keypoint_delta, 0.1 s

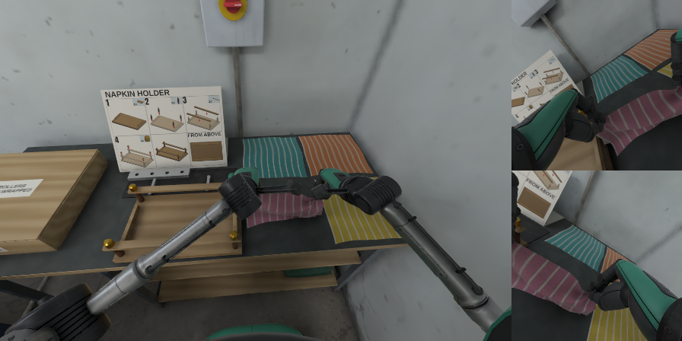R 185 486 364, -13 98 14, -5 -15 99, 0, tips 19 40 124, 27 49 125, 6 47 125, -10 43 56, -22 42 51. L -3 465 347, 9 98 15, 8 15 -99, 0, tips 15 -40 123, 24 -46 124, 6 -51 125, -10 -43 56, -22 -42 50. Base. Head -4 44. Camera 593, 0 73 69, 100 0 0

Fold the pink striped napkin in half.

R499510513501502494500501503t500527487i492486494m498488493r500500500l500500500 L499509514501500496502501496t502491497i498505498m500505498r500500500l500500500 B500500500
